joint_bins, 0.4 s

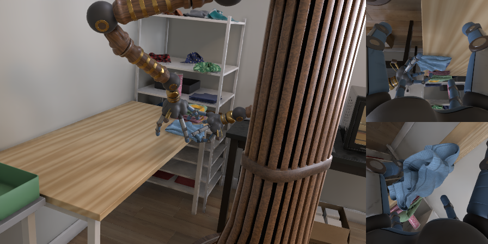R joints 94 30 -140 91 -9 -10 32, 576 -56 804, 70 52 -50, 40 30 87, 123, tips 0 -72 179, 146 0 158, 0 71 179, -146 0 158. L joints 60 76 -147 124 10 -35 10, 441 155 900, 30 -40 -87, 21 91 -35, 195, tips 0 110 179, 110 0 179, 0 -110 179, -110 0 179. Torso joints 557. Base. Camera -821 1009 1427, 78 -54 -32, -55 -83 9

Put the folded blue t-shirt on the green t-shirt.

132 127 127 130 126 129 128 137 128 134 128 126 128 130 128 122 128 130 128 129 128 128 128 128 128 128 128 255 128 128 128 128 128 128 128 128 128 128 128 128 128 128 128 128
